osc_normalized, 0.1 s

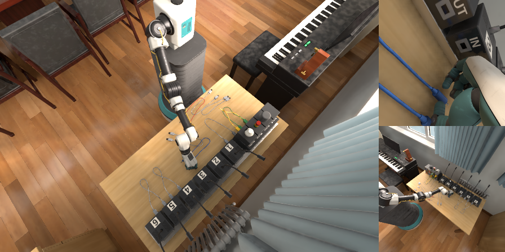R 643 -518 3, 2 -38 -93, 100 6 0, 12, tips 17 28 106, 17 67 107, 6 43 74, -10 41 66, -22 39 59. Base. Camera 772 -629 1199, -25 24 -94, 69 73 0

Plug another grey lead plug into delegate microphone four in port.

[-0.003, -0.002, 0.022, 0.000, 0.000, 0.000, 1.00, 0.001, 0.033, -0.014, 0.004, -0.031, -0.016, 0.000, 0.000, -0.010, 0.000, 0.000, -0.006, 0.001, 0.005, -0.008, 0.000, 0.000, 0.000]
